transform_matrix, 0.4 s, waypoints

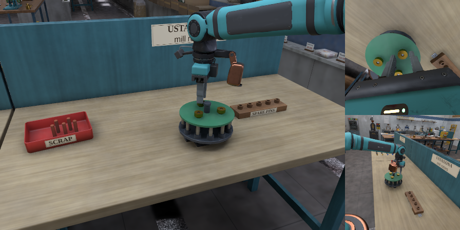R 635 -144 928, -1 0 -100, 35 -94 0, 36. Base. Camera 225 545 1294, 53 -70 -48, -79 -61 0
matrix: 0.937 0.350 -0.006 0.635 0.350 -0.937 -0.003 -0.144 -0.007 0.001 -1.000 0.928; gripper: 0.036
base: 0.000 0.000 0.000

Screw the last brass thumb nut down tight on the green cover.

matrix: 0.937 0.349 -0.006 0.598 0.349 -0.937 -0.003 -0.134 -0.007 0.000 -1.000 1.026; gripper: 0.078
